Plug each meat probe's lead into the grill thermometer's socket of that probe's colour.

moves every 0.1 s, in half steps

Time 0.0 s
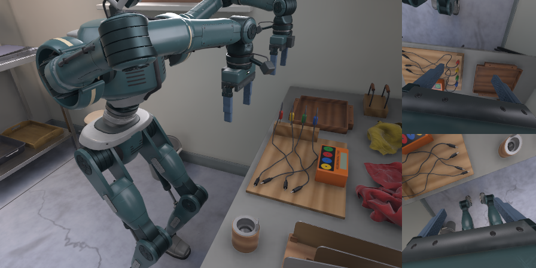C531 R522586427499600500448499415110e467525377 L568583509500600500553500585110e522521567

hold
B500499497
B501496489
B501492477
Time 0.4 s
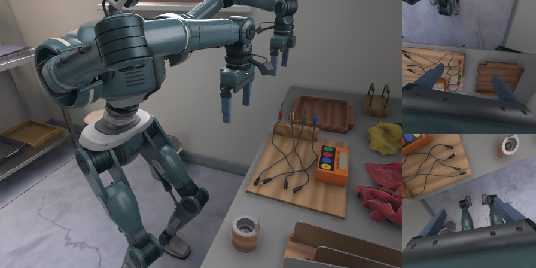C531 R520586425499600499446499416110e466525375 L568583505500600500555500584110e523521565

B502489466
B502486455
B503482446
B503479438
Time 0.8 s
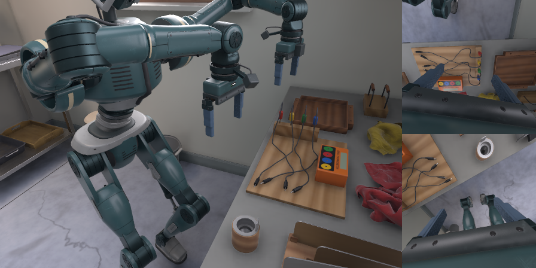C531 R509586406499600500434499425110e450525366 L568583478500600500566500575110e532521546

B503477433
B503476427
B503475425
B503475423
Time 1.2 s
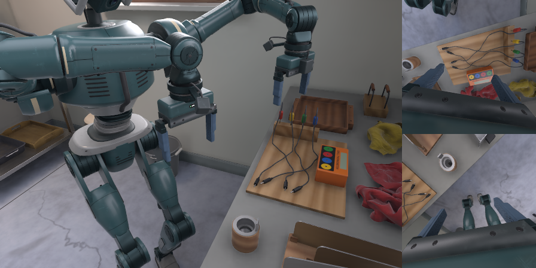C531 R486586380499600500419499441110e420525355 L560583437500600500582500558110e540521513

B503475423
B503475425
B503477430
B503479436
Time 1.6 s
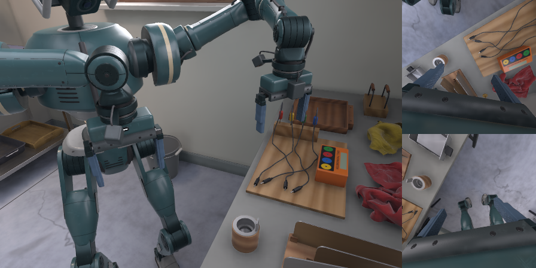C531 R458586360499600500408500461110e388525351 L543583399500600501592500538110e540521477

B503481443
B503484451
B502487461
B501491471
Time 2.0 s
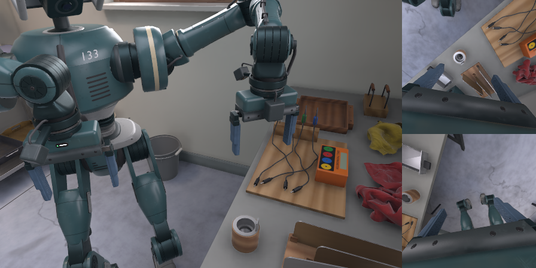C531 R438586351499600500403500474110e366525352 L528583378500600501597500525110e536521453

B501494481
hold
hold
hold
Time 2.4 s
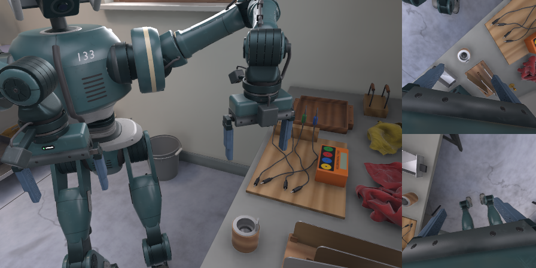C531 R435586350499600500403499476110e361525353 L526583375500600500597500523110e534521448

hold
hold
L513500511500506500460
L531502525498514500460
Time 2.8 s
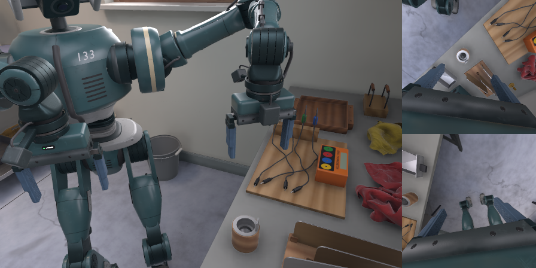C531 R435586350499600500403499476110e361525353 L528583377500600500598500519103e535522450

L549508540496522501460
L559514548496528501460
L562520553496532501460
L563526555496536501460
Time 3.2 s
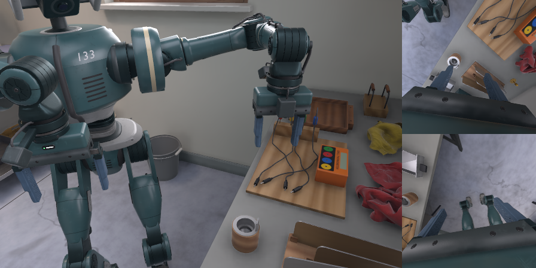C531 R435586350499600500403499476110e361525353 L540587387498600496600502497067e539540462

L564536552497540503460e503672520
L567548554497544503463e486638520
L568558562496544501500e479588534
L566562558496544501500e480548544
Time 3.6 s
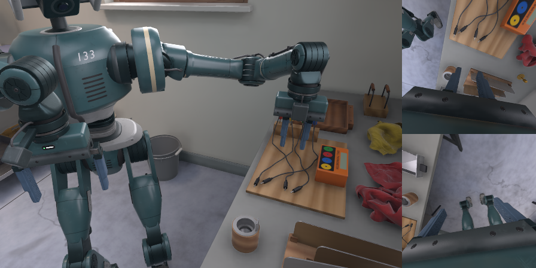C531 R435586350499600500403499476110e361525353 L554597399493600493594504465031e538570468

L560570553496544499500e482524545
L554576547494544499500e482524537
L547582540494544501500
L539588532496544501500
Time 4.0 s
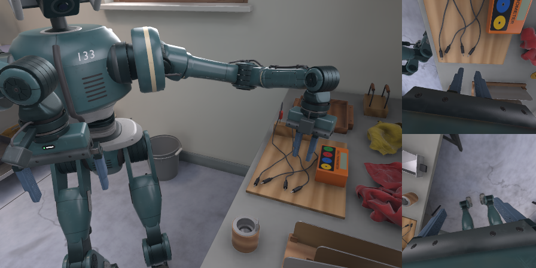C531 R435586350499600500403499476110e361525353 L565615408489599491577503436025e533577476

L526584524496542501500
L516574517494538501500
L508556508496530499500
L502540501498524499500
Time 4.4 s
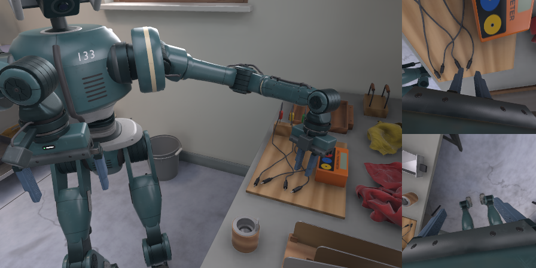C531 R435586350499600500403499476110e361525353 L568630411486599491557501418025e532580477

L500524500498514500500
hold
hold
hold
L500500500
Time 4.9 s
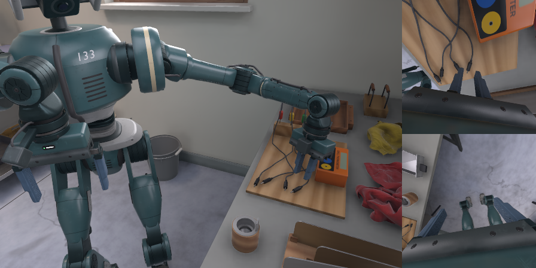C531 R435586350499600500403499476110e361525353 L568632411485598491554500416025e531581477

L500504498
L494522493500502500500
L489538490500504500500
L490544494500504500500
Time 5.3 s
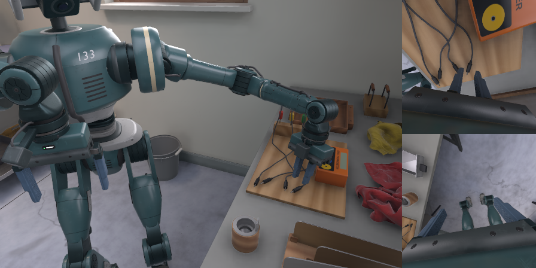C531 R435586350499600500403499476110e361525353 L567635410485598491553500415025e531582476

L495540497500504500500
L498530499
L500518500500502500500
L500508500
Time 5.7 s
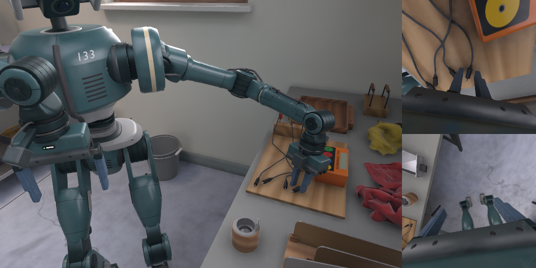C531 R435586350499600500403499476110e361525353 L566643409485598491550500414025e531583476

hold
hold
hold
L500502502
L502504501
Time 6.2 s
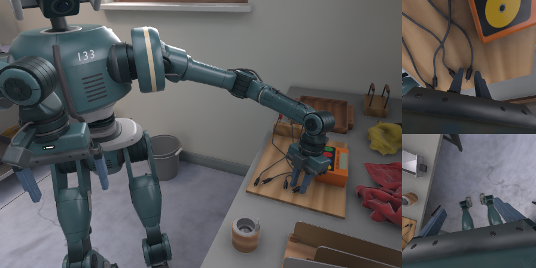C531 R435586350499600500403499476110e361525353 L566644409485598492550500413025e531583476

L502506501
L502508501e500496502
L502510501e500496502
L500500500e500502500
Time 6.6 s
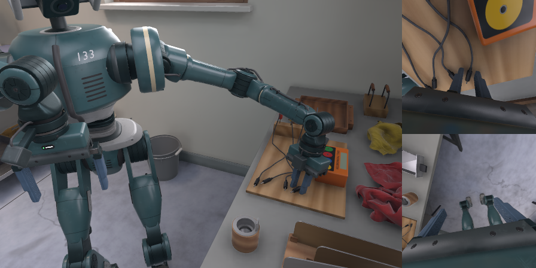C531 R435586350499600500403499476110e361525353 L566645410485598491550500413025e531583475

hold
hold
hold
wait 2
L500500502500500500475
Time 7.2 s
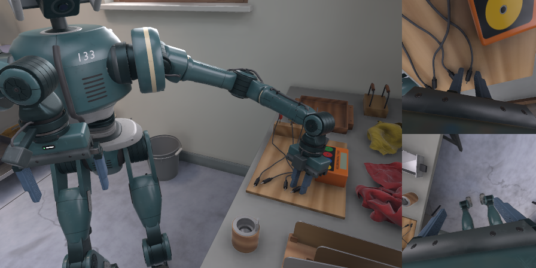C531 R435586350499600500403499476110e361525353 L566645410485598492550500413025e531583475

hold
hold
hold
hold
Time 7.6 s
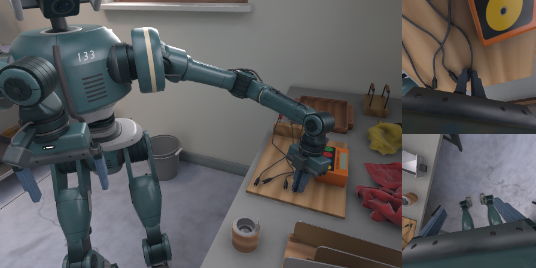C531 R435586350499600500403499476110e361525353 L566645410485598492550500413010e531583476

hold
L504486499500502492500
L507472502502506483500
L512456507506512472500
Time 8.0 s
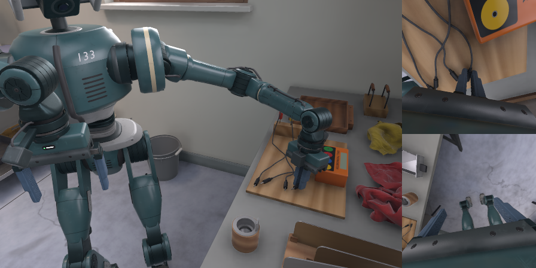C531 R435586350499600500403499476110e361525353 L567640411494600493547497412010e531583477

L520444516507516461500
L531438525507518453500
L539438536508520447500
L548444544509520444500
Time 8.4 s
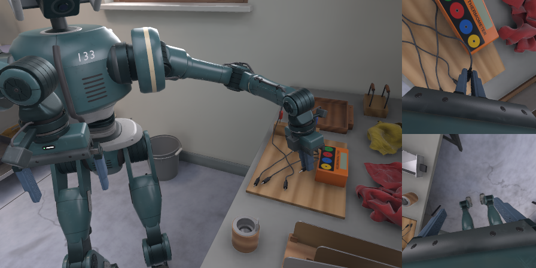C531 R435586350499600500403499476110e361525353 L575627417530595497531487406010e528581485

L554450553509520442500
L557460556509520442500e451528551
L559466558509520444500e438546548
L560474560509522442500e431544547
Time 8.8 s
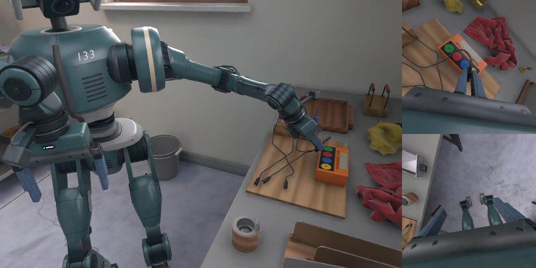C531 R435586350499600500403499476110e361525353 L587618430567574495510485402010e517587496

L560482562509522442500e423546545
L558490562509520442500e418548536
L553498559509518442500e424540527
L542510547508518447500e431542513
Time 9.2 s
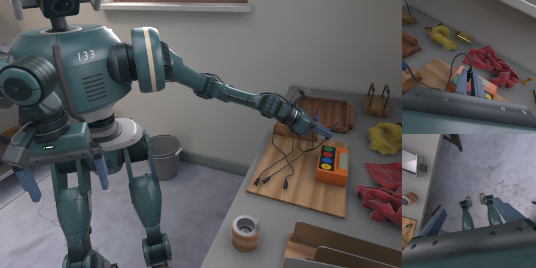C531 R435586350499600500403499476110e361525353 L599617443591540488490492401010e500596504

L531518534507518453500e437552495
L517520519506514464500e448554480
L505520505505510476500e460548473
L500512500503506487500e477530481
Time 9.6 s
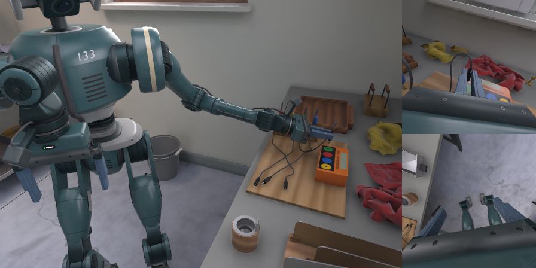C531 R435586350499600500403499476110e361525353 L602621446596518480480500402010e489607501

hold
hold
hold
L501506496
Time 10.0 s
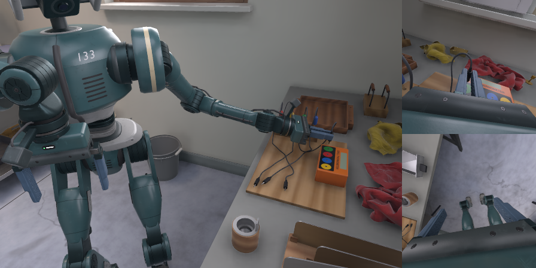C531 R435586350499600500403499476110e361525353 L602621446597517480480500402010e487608500

L498514492
L499514494
L500508500
L500510502499500502500
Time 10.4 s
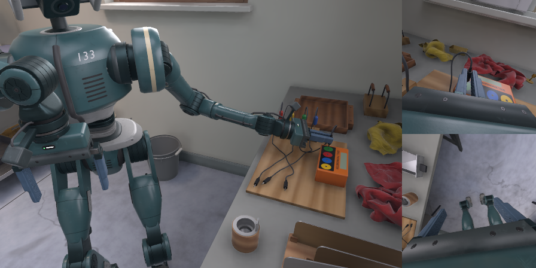C531 R435586350499600500403499476110e361525353 L602624446596517480480500402010e487610498

L500512500
L500512500500500500500
L500512500
L500510500
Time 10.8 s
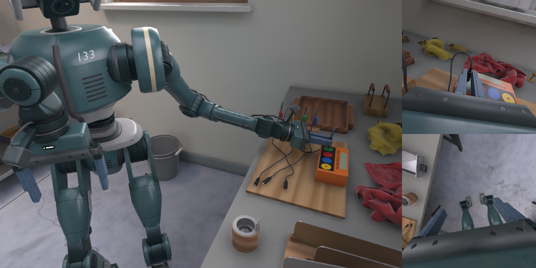C531 R435586350499600500403499476110e361525353 L602626445596517480480499402010e486611497

hold
hold
L500512502500500502500
L500522502501500504500
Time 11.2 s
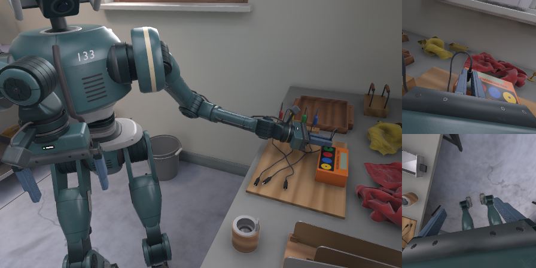C531 R435586350499600500403499476110e361525353 L602627445596517479479500402010e486612497

L499526502501500506500
L499530502
L499532502502498508500
L499534504
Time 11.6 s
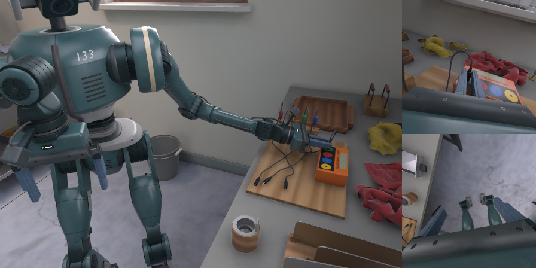C531 R435586350499600500403500476110e361525353 L602628445596517480479500402010e486613495

hold
L499536504
hold
hold
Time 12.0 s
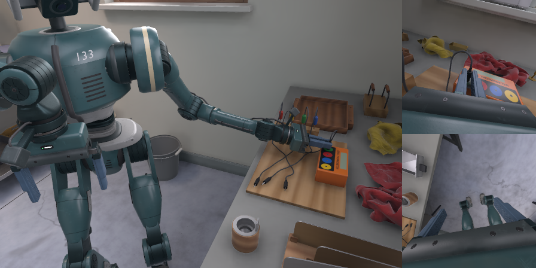C531 R435586350500600500403500476110e361525353 L602628445597516480479500402010e485613495

L501520504501500506500
L500506502501500504500
L500500502500500502500
L500496502
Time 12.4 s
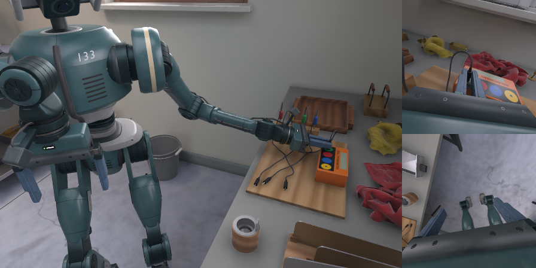C531 R435586350499600500403499476110e361525353 L602628445596517479479499402010e485613496

L500494502
hold
hold
L500500500500500500500
hold
